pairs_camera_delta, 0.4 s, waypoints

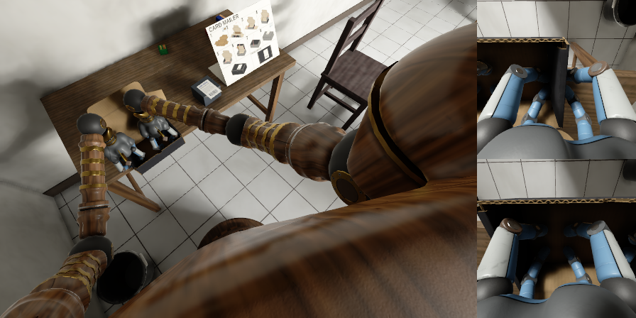R -375 -98 995, 1 41 91, -100 -4 4, 51, tips 0 -37 177, 33 0 176, 0 33 176, -34 0 177. L -500 1 940, 0 41 91, -5 91 -41, 34, tips 0 28 173, 25 -4 172, 3 -25 172, -25 3 172. Base. Camera 1683, 0 -42 -91

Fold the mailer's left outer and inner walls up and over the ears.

R: position x=+1 y=+5 z=+11 rotation rx=-0.2 ry=-0.9 rz=+0.0 grip=+5 thumb thumb_x=+0 thumb_y=+0 thumb_z=+1 index index_x=+4 index_y=+0 index_z=+2 middle middle_x=+0 middle_y=+4 middle_z=+2 ring ring_x=-3 ring_y=+0 ring_z=+2 | L: position x=-5 y=+5 z=+1 rotation rx=-0.1 ry=-0.1 rz=+0.0 grip=-34 thumb thumb_x=+0 thumb_y=-19 thumb_z=-8 index index_x=-27 index_y=+4 index_z=-14 middle middle_x=-4 middle_y=+26 middle_z=-13 ring ring_x=+27 ring_y=-3 ring_z=-13 | base forward=+0 left=+0 turn_left=+0.0
